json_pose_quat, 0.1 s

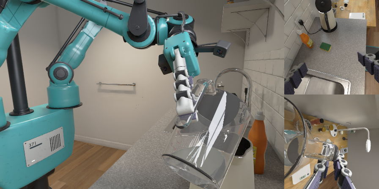R 704 -193 330, 21 -79 -58, -22 -62 76, 9. L 562 455 405, 27 -63 -73, -92 -39 0, 116. Camera 745 -453 398, -39 90 -18, 92 40 -2
{"right": {"position": [0.704, -0.193, 0.330], "rotation": [0.435, 0.887, -0.053, 0.144], "gripper": 0.009}, "left": {"position": [0.562, 0.455, 0.405], "rotation": [0.203, 0.777, -0.512, 0.306], "gripper": 0.116}}

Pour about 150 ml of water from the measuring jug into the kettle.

{"right": {"position": [0.704, -0.193, 0.331], "rotation": [0.433, 0.888, -0.054, 0.145], "gripper": 0.000}, "left": {"position": [0.561, 0.454, 0.406]}}
